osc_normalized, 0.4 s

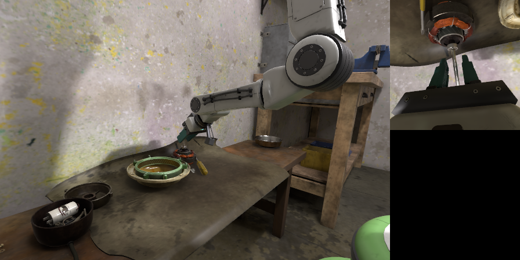R 702 -71 565, 75 -8 -65, 10 99 0, 32. Camera 115 520 766, 66 -73 -20, -74 -67 3

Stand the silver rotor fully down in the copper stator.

[-0.279, 0.027, 0.227, 0.000, 0.000, 0.000, -0.27]
